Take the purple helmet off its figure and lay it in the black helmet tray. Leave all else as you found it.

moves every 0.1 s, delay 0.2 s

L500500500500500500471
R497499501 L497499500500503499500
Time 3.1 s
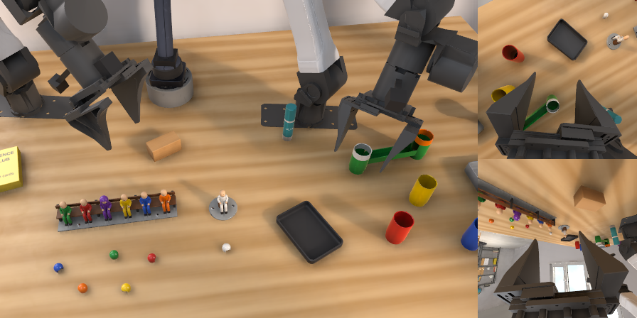C550 R450630372552579466548506588075 L551630362479587455415506552075

R491498502500502500500 L493497499500507497500
R480497506500504500500 L485494498500515494500
R466497510500506500500 L477490498499523489500
R457498512500508501500 L470488498498529487500
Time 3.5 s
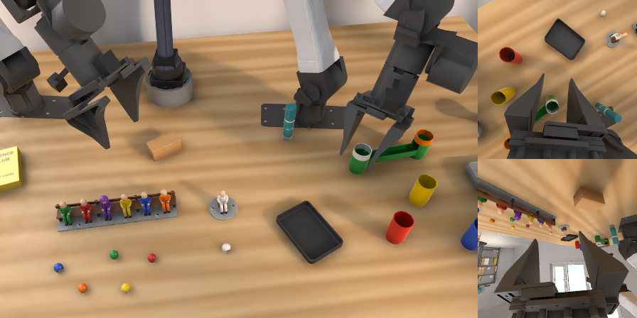C550 R447629373551578465550506587075 L548629361477587457420508560046

R454499513501508501500 L465488499498532486500
R460500511501507501500 L462490499498533486500
R470502508501506501500 L461492499497533485500
R482503505 L459494500496533486500
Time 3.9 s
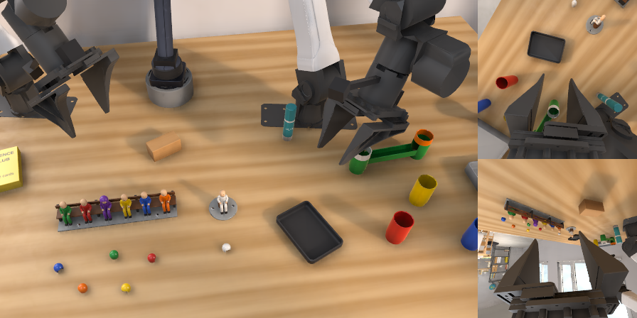C550 R432627377548578460558506581075 L534625360476590464452521585046

L458494500495533486500
L458495499494534486500
L458497497494534487500
L459498496494534488500
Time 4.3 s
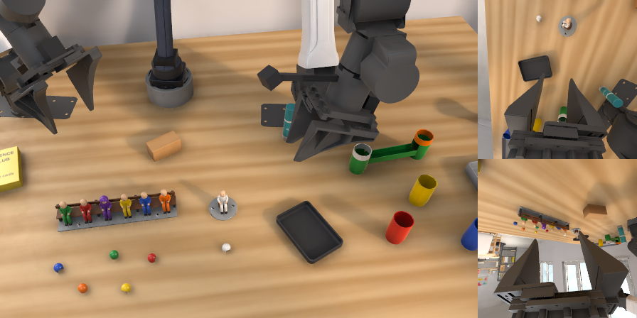C550 R428627377547578458560507580075 L517624360477593470497530595046

L458497497493534488500
L458496497492534488500
L458498498492533488500
L458500497492533489500
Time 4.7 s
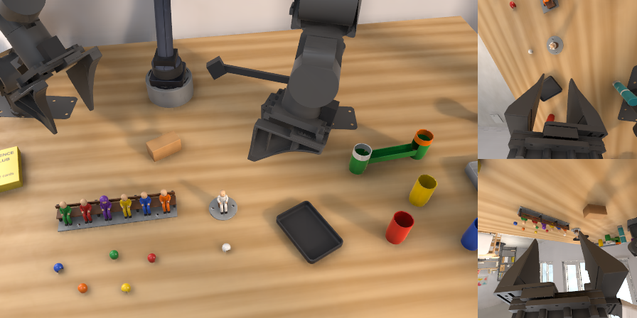C550 R428627377547578458560507580075 L503624359479594472537534586046

L457500496492533489500
L457500495491534489500
L457502496490534490500
L459503497490534491500
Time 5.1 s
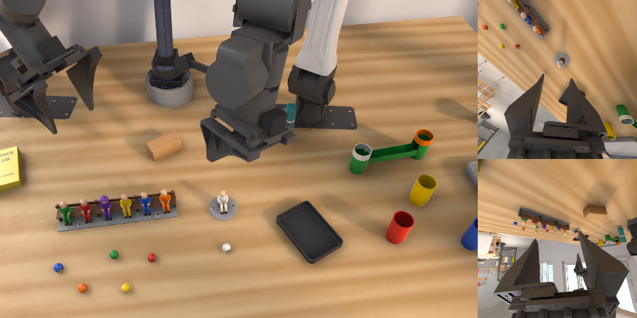C550 R428627377547578458560507580075 L484624358480594471578533554046

L459504496490533491500
L460504494490533491500
L462505495489533491500
L464507495489532492500
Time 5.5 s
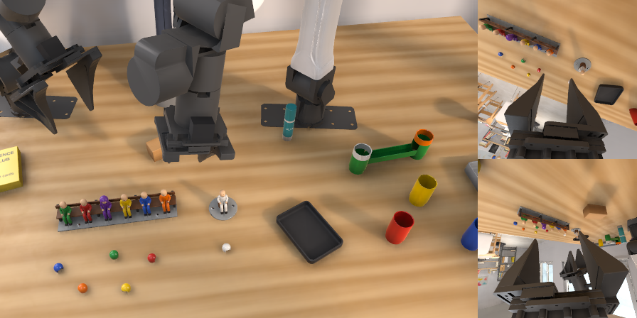C550 R428627377547578458560507580075 L468626357478592468596526510046

L465509495488532493500
L466511494488533493500
L469512494487532493500
L473511493488530494500
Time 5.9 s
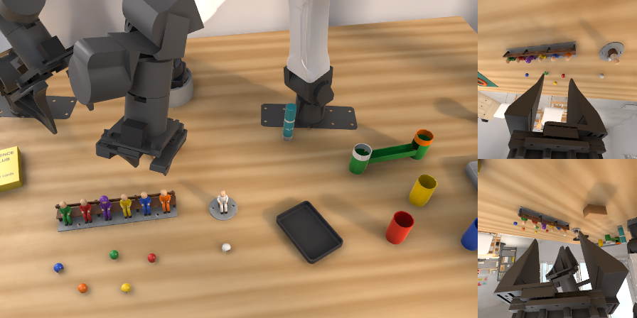C550 R428627377547578458560507580075 L456629355473590465593514465046

L477511493489527495500
L481511492492520497500
L485512492495510499500
L488510494
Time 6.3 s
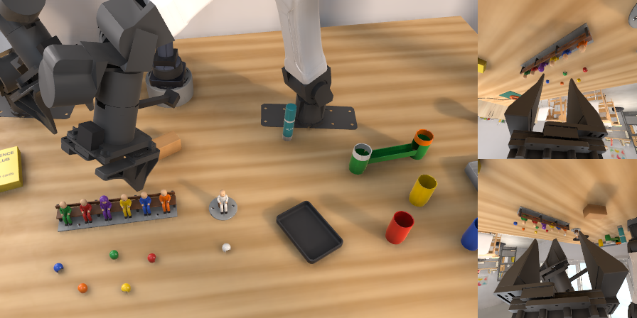C550 R428627377547578458560507580075 L448633353467587464575501434046

hold
L495502498500501500500
hold
hold
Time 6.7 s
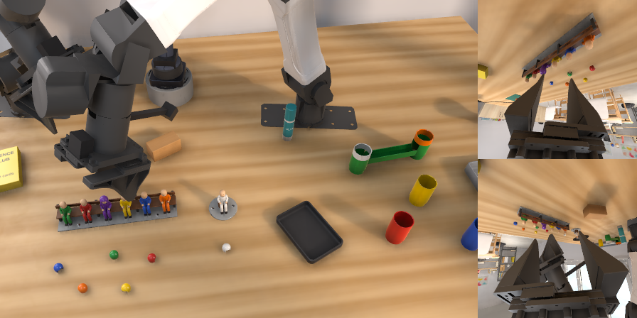C550 R428627377547578458560507580075 L446636351466586463574500432046

L498501500
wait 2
L494502501500501500487
L490504503
L484507503500500500500
L480510501
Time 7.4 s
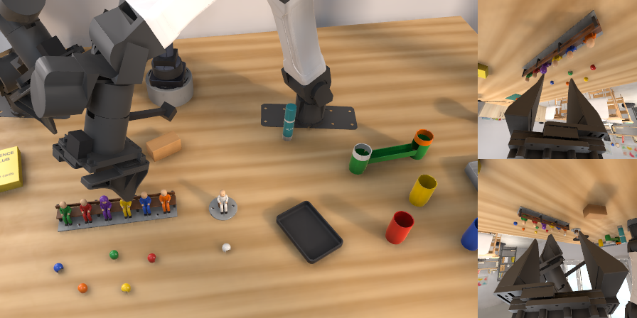C550 R428627377547578458560507580075 L444636352466586463573500432033

L480511499499499501500
L483511497
L487510496
L490508496
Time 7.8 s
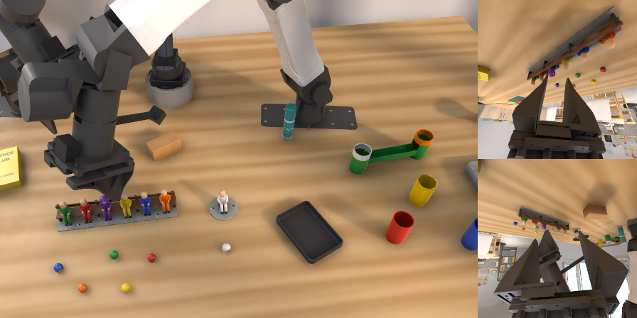C550 R428627377547578458560507580075 L439640352466586463573500432033

hold
hold
hold
hold
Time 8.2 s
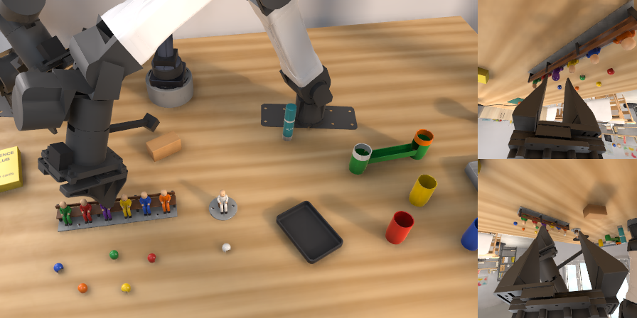C550 R428627377547578458560507580075 L437642352466586463573500432033

hold
L495503500
L495505501
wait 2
L499505500
hold
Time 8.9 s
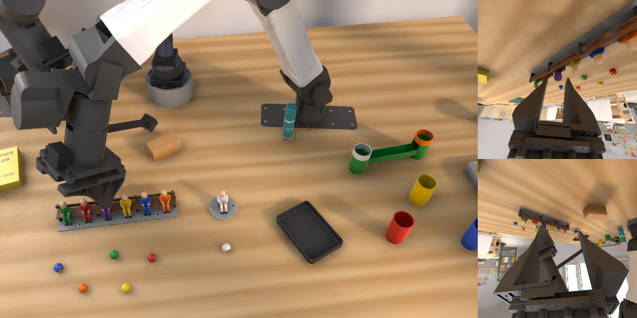C550 R428627377547578458560507580075 L436642352465586463573501432033

hold
L500502501
L501499501499499501500
L502499501
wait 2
L499494500
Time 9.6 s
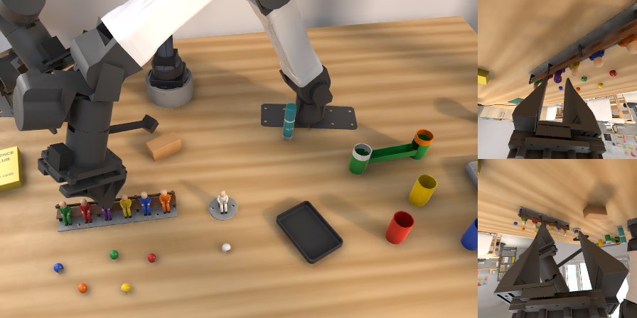C550 R428627377547578458560507580075 L436643352465586463574500432033

hold
hold
L499493499
L499491499
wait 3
L498491499
hold
hold
L498491499499500502477
hold
hold
L498491499499500501496
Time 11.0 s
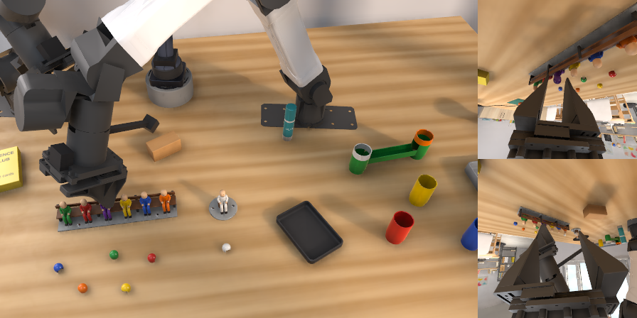C550 R428627377547578458560507580075 L436643352465586463574500432013

hold
L498491499499500501496
L498490499
L499487499
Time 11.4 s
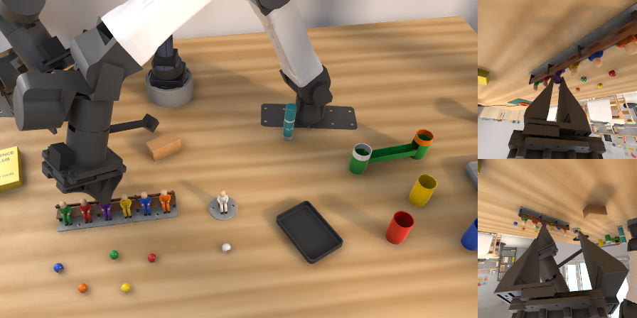C550 R428627377547578458560507580075 L436643352465586463573500432013

L499482498
L499475498499500502500
L498472499
L498475500
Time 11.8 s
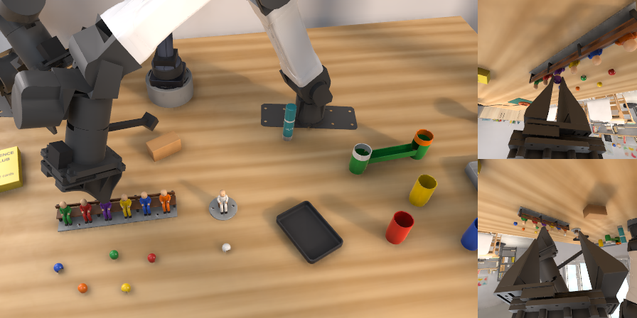C550 R428627377547578458560507580075 L436640352466586463574500432013

L499482500
hold
hold
hold
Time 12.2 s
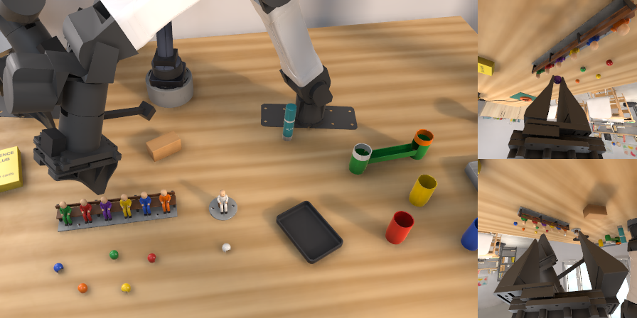C550 R428627377547578458560507580075 L436635352465586463574501432013

L506489499499499501500
L514486499499498501500
L529486498500497501500
L545488496501495500500
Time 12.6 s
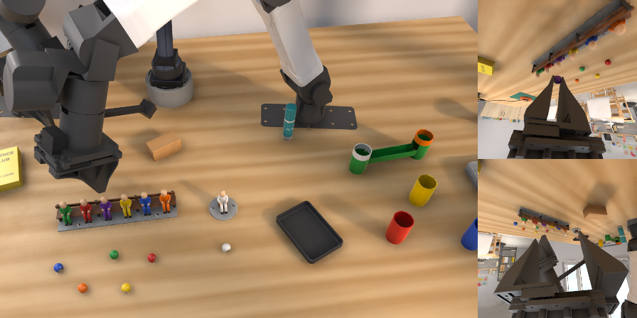C550 R428627377547578458560507580075 L437634352465586463574500433013

L556491495501493499500
L559492497501492499500
L561496498501491499500
L561500498501490499500
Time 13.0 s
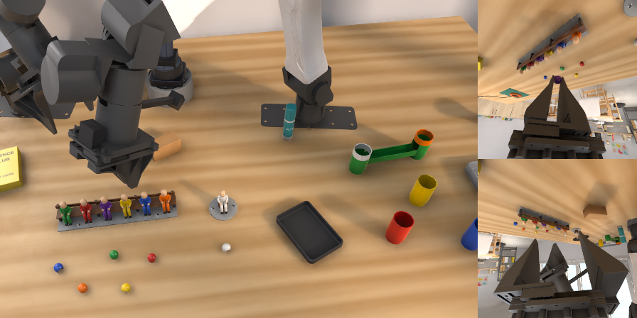C550 R428627377547578458560507580075 L457629350469586460580501440013

L561503498502490499500
L560503499502490500500
L559504498501490500500
L559506496501490500500
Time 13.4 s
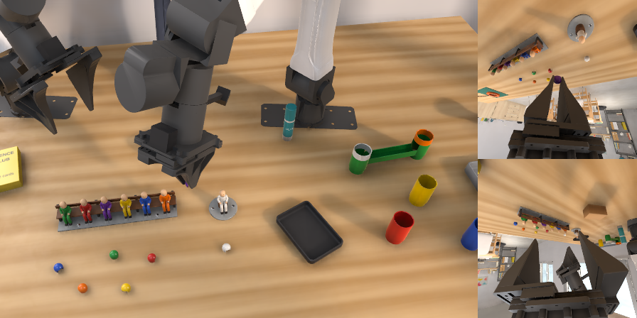C550 R428627377547578458560507580075 L481630348476587458588501452013

L558509494501490500500
L557511493501491500500
L556514493501492500500
L555517491500493500500
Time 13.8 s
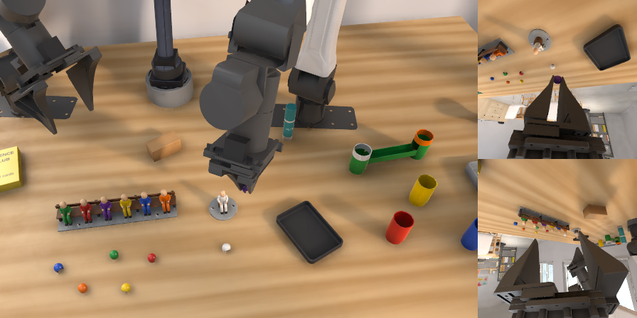C550 R428627377547578458560507580075 L501632346483588456593500464013

L547523490500494500500
L535527490
L521526491500498501500
L510522494
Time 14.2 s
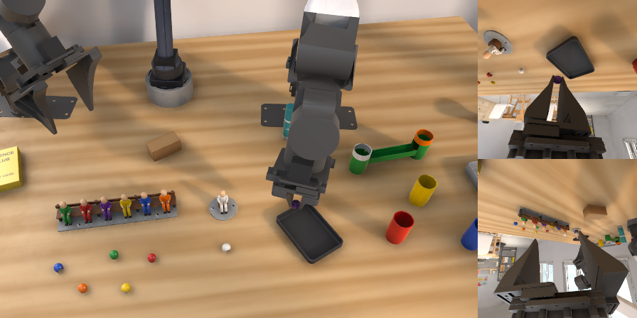C550 R428627377547578458560507580075 L523641342487589455596500473013

L503515498
hold
hold
hold
